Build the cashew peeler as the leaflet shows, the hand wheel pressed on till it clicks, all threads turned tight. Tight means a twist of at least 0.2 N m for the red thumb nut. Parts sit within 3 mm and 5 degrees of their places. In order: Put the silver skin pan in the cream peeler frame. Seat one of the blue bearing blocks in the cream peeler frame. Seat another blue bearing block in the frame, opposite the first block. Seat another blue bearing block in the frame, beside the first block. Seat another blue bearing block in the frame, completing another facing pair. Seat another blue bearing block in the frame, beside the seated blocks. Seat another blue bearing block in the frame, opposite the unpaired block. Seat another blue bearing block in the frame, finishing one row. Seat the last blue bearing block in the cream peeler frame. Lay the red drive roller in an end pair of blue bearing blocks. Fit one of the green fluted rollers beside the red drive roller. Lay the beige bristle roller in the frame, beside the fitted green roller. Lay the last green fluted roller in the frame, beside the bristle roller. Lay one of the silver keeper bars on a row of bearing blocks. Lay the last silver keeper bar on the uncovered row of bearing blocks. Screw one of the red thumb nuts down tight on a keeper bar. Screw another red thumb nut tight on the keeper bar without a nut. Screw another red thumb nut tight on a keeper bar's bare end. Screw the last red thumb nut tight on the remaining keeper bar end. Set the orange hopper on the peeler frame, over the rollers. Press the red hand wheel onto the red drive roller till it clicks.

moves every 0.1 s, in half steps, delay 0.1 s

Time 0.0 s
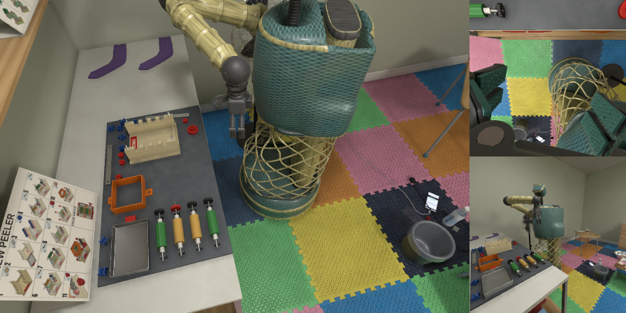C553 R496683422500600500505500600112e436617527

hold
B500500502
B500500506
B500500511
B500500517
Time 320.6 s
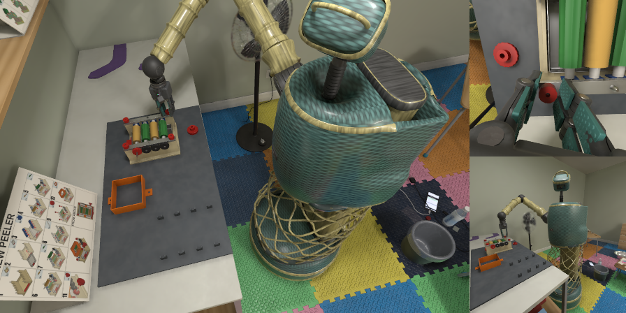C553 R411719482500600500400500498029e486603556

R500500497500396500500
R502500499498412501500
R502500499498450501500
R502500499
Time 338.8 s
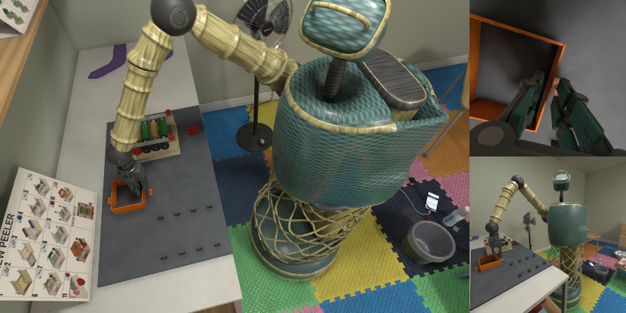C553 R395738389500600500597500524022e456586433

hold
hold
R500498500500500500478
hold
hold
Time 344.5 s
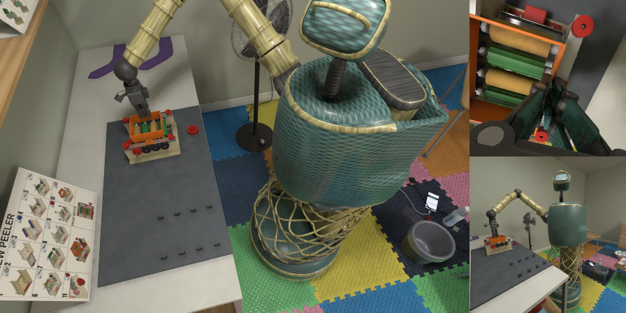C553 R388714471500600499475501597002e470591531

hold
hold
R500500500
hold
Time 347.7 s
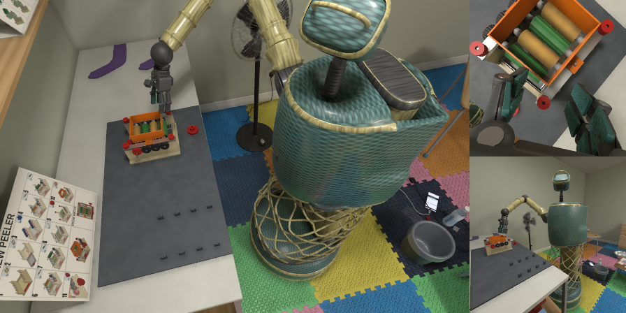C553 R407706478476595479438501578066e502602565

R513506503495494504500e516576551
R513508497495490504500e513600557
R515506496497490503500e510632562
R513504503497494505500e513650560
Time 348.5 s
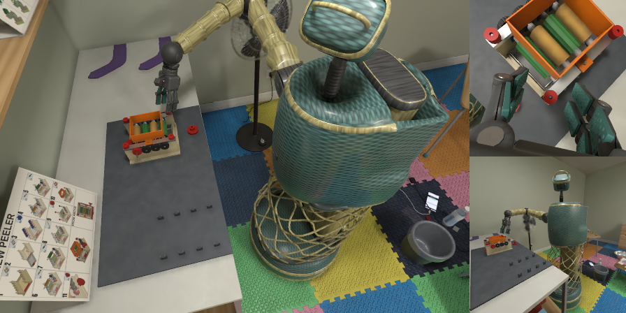C553 R413708479472591471430501571066e508648587

hold
hold
hold
hold
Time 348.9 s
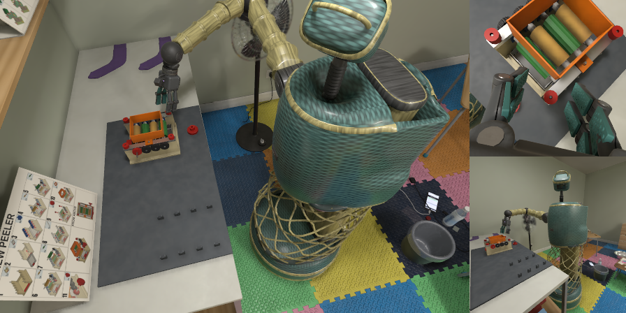C553 R413708479472591471430501571066e509648587

hold
hold
R494486489503512497500e485462489
R488476479505526496500e467432473
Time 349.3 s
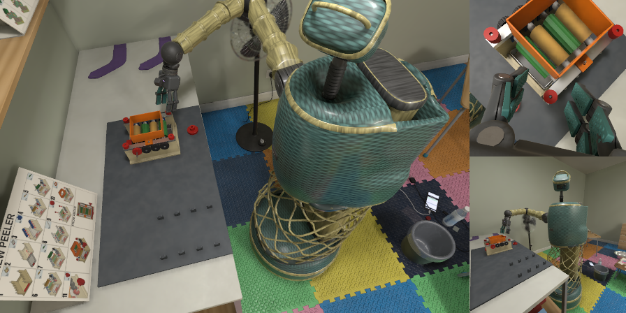C553 R413708480472591471430501571066e509648587

R483478470506542492500e454404457
R483486470508556491500e444408448
R483488470508564488500e439412441
R484490471505564488500e441410432
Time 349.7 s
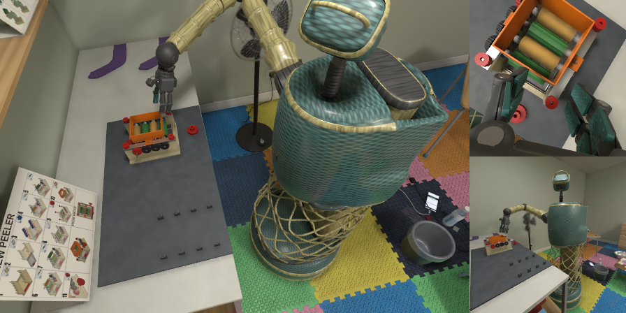C553 R409704475469594484454500589066e499629578

R481492474503564487500e445410426
R483494473501564486500e446420425
R483492470500562487500e449432425
R483492470500562487500e454444429
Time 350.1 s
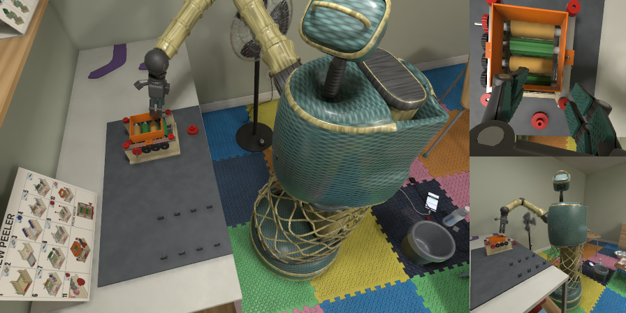C553 R406702468475597500502500600066e486610562

R484492471497564487500e460456435
R483494470494564487500e463464442
R483494470493562488500e467472447
R483494470492562491500e472478453
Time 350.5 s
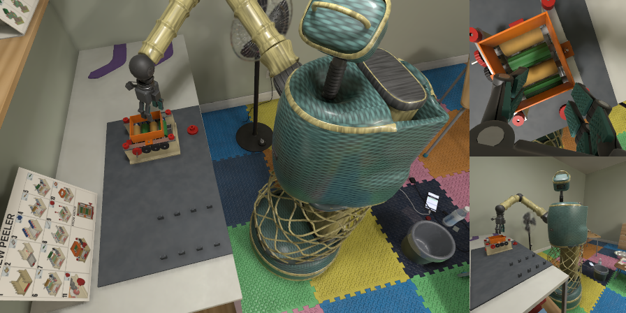C553 R401701461489599507554500584066e475598544

R483494470491562492500e475484461
R483494470490562490500e478488467
R483494470489554493500e483490470
R484496471492540496500e487494477
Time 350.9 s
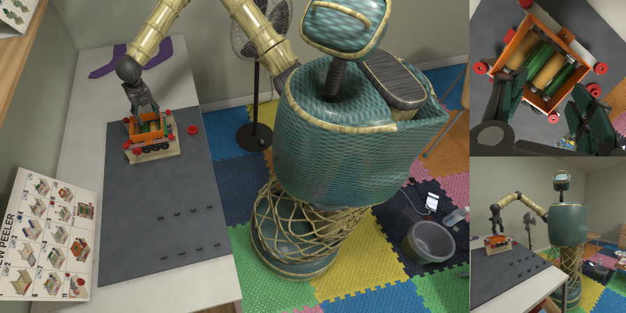C553 R398700455498600504584500555066e471595537

R492496484496522498500
R498498494
hold
hold
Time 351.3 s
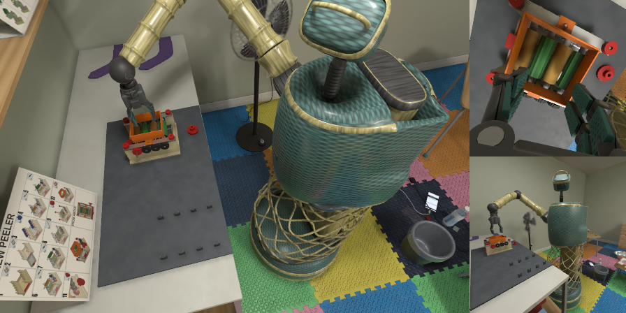C553 R396699451500600501593499537066e469594534

B496500500
B486500500
B472500501
B459500503
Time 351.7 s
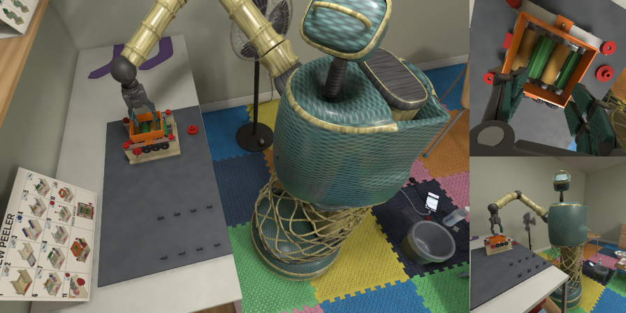C553 R398700452501600501593499537066e472594535

B450500504
B444499503
B443499502
B447500500
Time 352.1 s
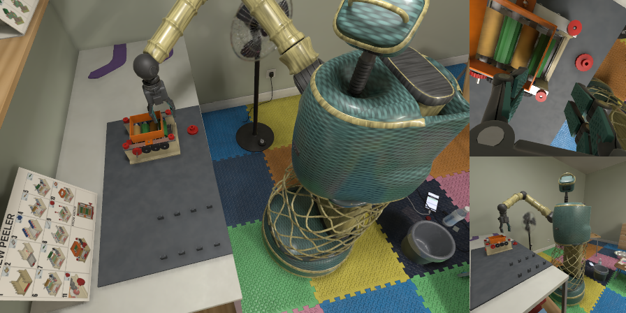C553 R422699456500600500593500538066e498594540

B454500499
B465500501
B480500501
hold
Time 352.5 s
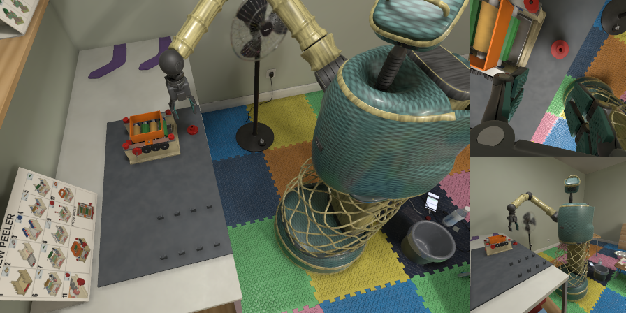C553 R440699460500600500593500538066e513594543

hold
hold
hold
hold
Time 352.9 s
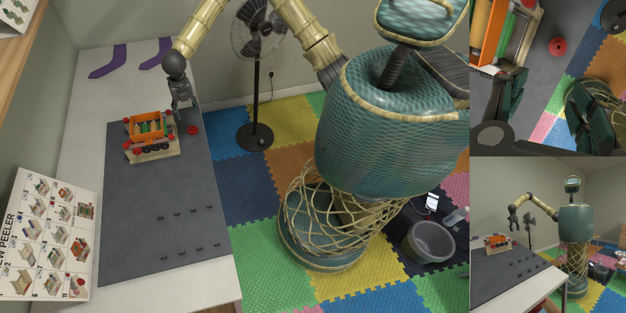C553 R440699460500600500593500538066e513594543

hold
hold
hold
hold
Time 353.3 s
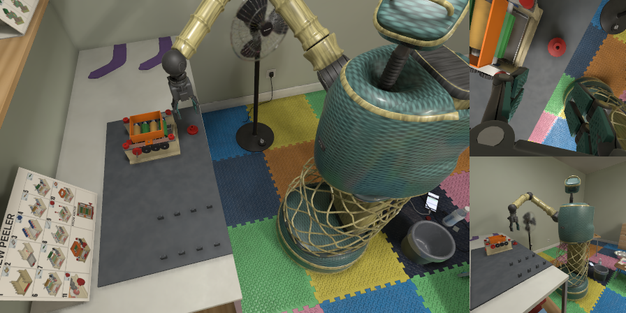C553 R440699460500600500593500538066e513594543

hold
R499524506511502504500
R500550513526502510500e479478450
R500562513538502515500e467474421
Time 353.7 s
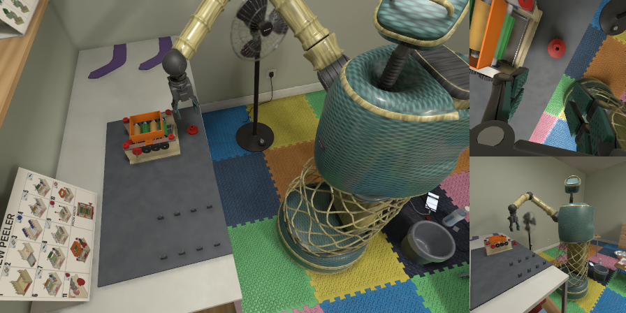C553 R440701461499600503593500537066e513593541

R499560511548504518500e459462384
R499560511552506519500e452458350
R499558508553506521500e448470333
R501560507555504520500e446492324
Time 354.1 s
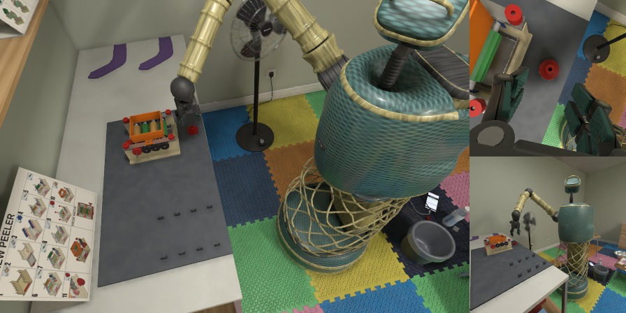C553 R439715464488593536594499534066e504586518

R501560507554504518500e444514318
R499558506554504518500e444536321
R500552503547504516500
R500546500537502511500
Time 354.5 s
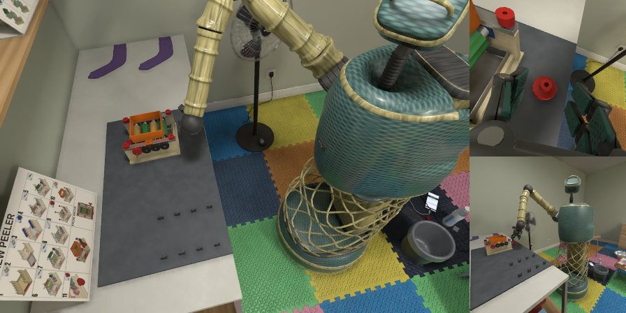C553 R439728466478569569595500530066e492588480

R501530502521502506500
R502512499507500502500
hold
hold
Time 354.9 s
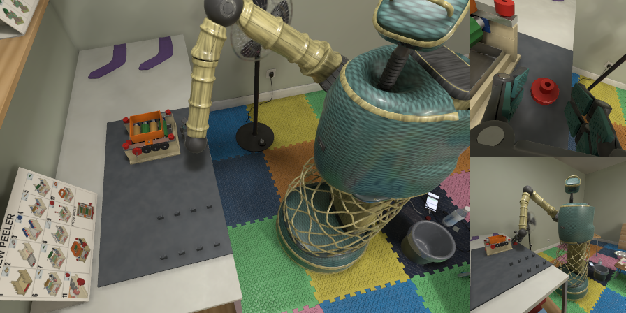C553 R439735466476555580596500529066e487596463

R496508511
R495516522e489514512
R493522532501500502500e486518514
R491522533e487518513
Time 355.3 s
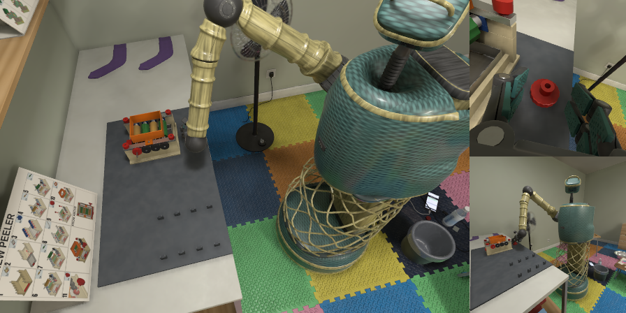C553 R438737469476555580596500529066e485598465

R492520528e489516512
R494514521
R499506511500500500500
R500500503
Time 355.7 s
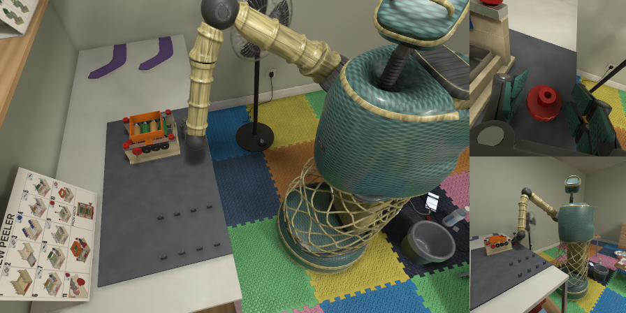C553 R437741474475554580596500529066e483600466

hold
hold
R500500500500500500477
hold
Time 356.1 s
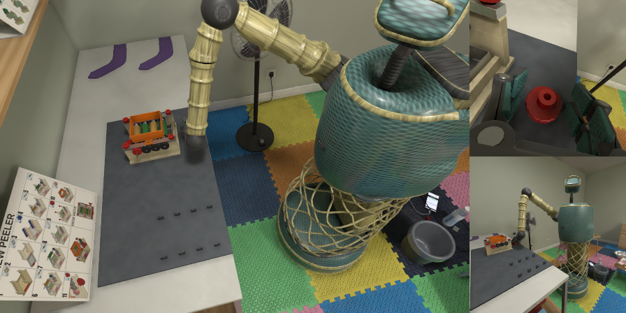C553 R437741475475554580596500529066e483601466

hold
hold
R500496500
R502476499497500500500
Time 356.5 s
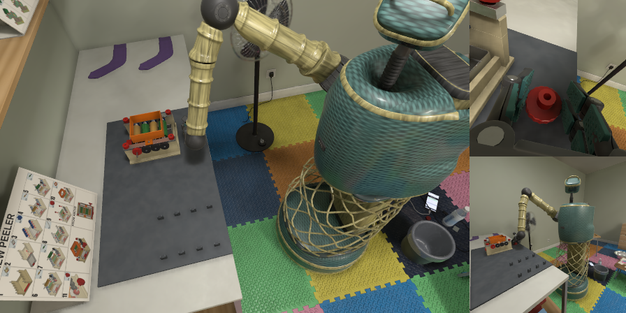C553 R437741475475554580596500529052e483601466

R500452497493500498500e527460532
R501428494482502494500e543440568
R498414491472502492500e556430596
R494406484468502490500e563434609
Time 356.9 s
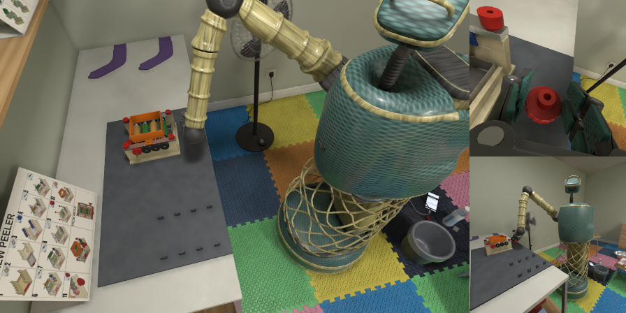C553 R437732474477560577596500529052e489592474

R493406475466502489500e562448607
R484412459466502489500e551466593
R479424442467500491500e532486574
R471454423467500491500e505510550
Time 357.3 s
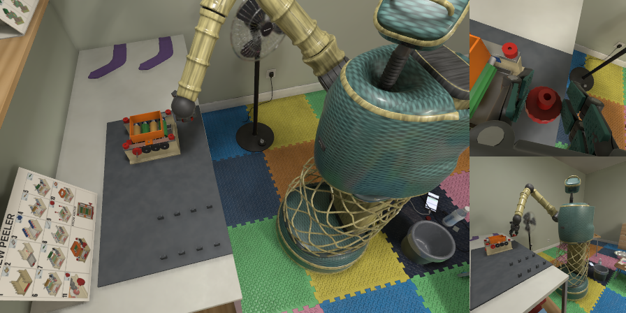C553 R434710467483580557596500528052e503580500

R465482410466502489500e482528528
R461502405466502489500e467540517
R461508402464500491500e462546513
R463510401464500491500e459548510
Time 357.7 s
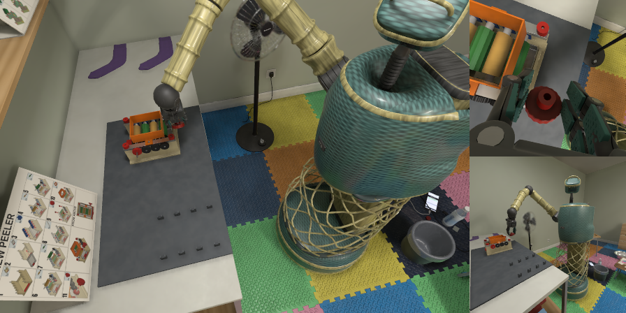C553 R427706447491593535596499527052e497588504

R463510401464502491500e458552506
R461512402462502492500e460556505
R461512402462500492500e458558503
R464512403464500491500e458562499
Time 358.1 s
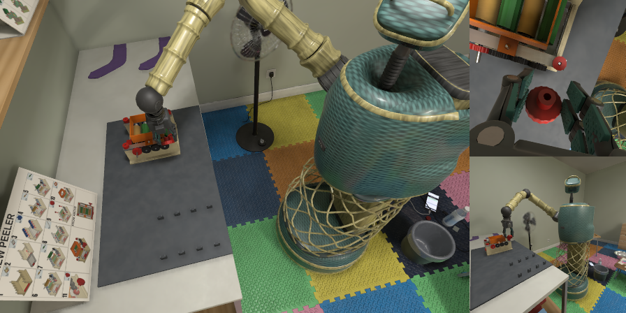C553 R420708428497599513596499526052e491596504

R464520403465502492500e455568496
R467542413464502494500
R472562428462502492500
R480582447462502492500
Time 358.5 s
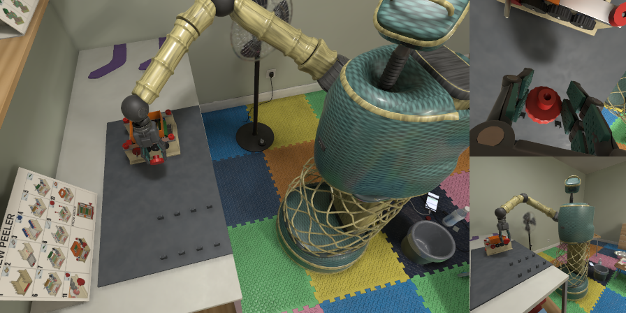C553 R412714406505599484597500526052e479615503

R486592465465502492500e465604536
R495588478468502493500
R497578490472502494500
R501560494479502497500
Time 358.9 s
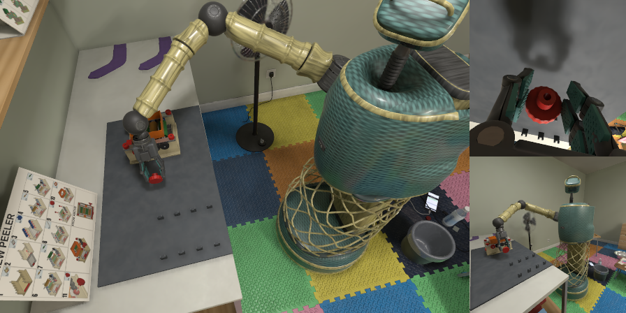C553 R409730399510593464597499525052e473631507

R502546496487500497500
R503526497e495532509
Re498516507
hold
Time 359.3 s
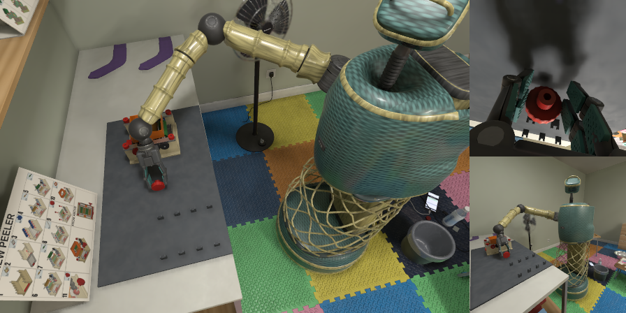C553 R409740398512588454597500525052e471641511

hold
hold
R500504497
R502506499
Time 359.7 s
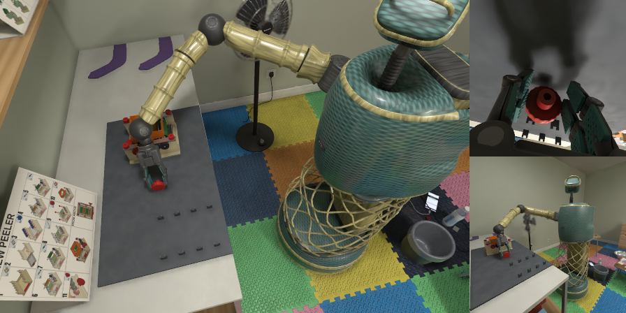C553 R409741399512588454597500525052e471642512

R502508499
R500508500
R500508500
R500500500
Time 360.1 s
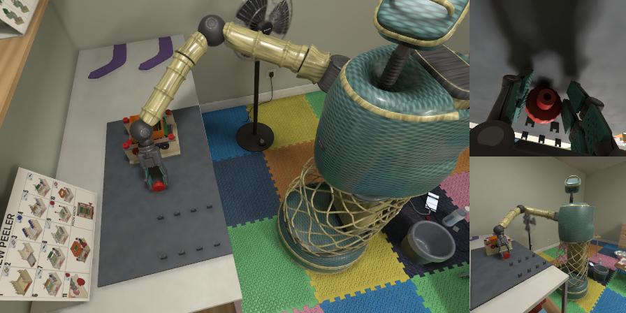C553 R409742398512588454597500525052e471642511

hold
hold
hold
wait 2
R502500499500500500513
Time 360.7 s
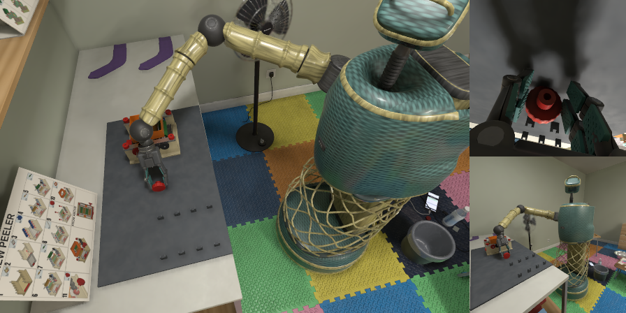C553 R409742398512588454597500525052e471642511

hold
hold
hold
hold
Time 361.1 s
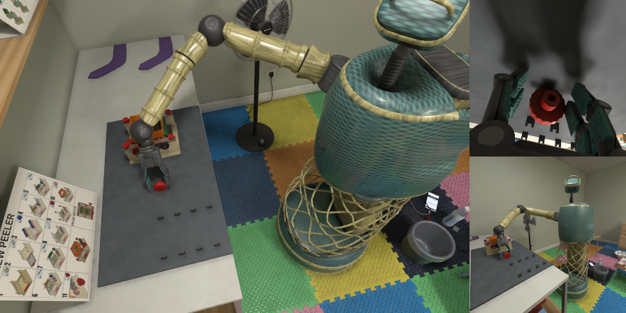C553 R409742398512588454597500525065e471642511

R502498493510500502500
R504498483526500507500
R505498475536500509500
R507496474539500510500e500436399
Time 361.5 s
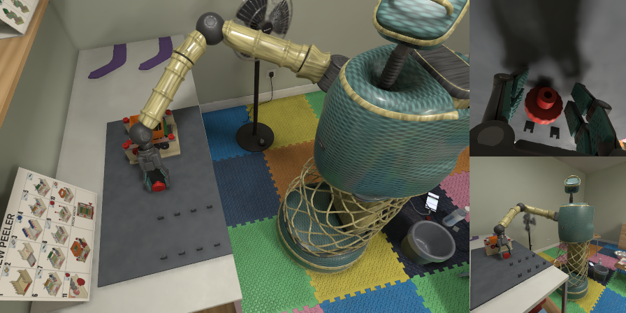C553 R410742396509593465597500525065e471637505

R505496478539500510500
R505496481536500509500
R507496476537500511500
R507496476539500510500
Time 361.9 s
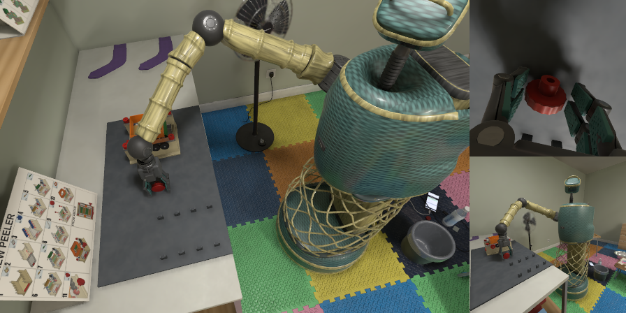C553 R411742392502600491597500525065e471625483

R504496483528500506500e509480420
Re503494469
R498500501
R500500500501500502500
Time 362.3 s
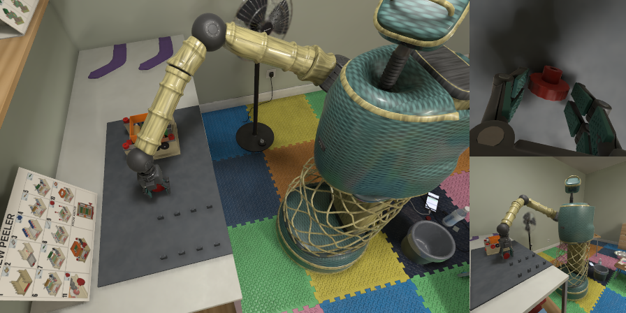C553 R412741389499600507597500525065e473619467

hold
R503500497500500500477
R501500502
hold
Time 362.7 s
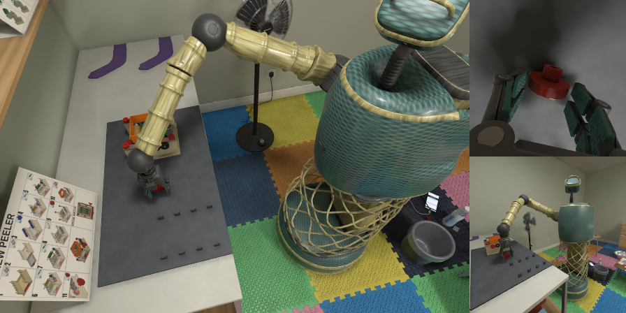C553 R412741389498600507597500525059e473619466

hold
hold
R494488505
R486472514
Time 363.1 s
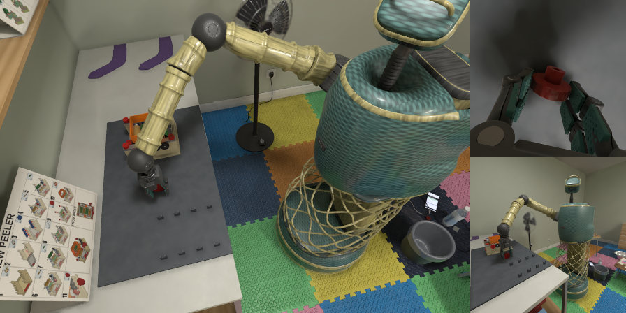C553 R412741389498600507597500525052e473619467

R470464530497500500500e501496536
R454464545494500499500e497506549
R442470558493500498500e495512553
R439474561494500499500e494516549
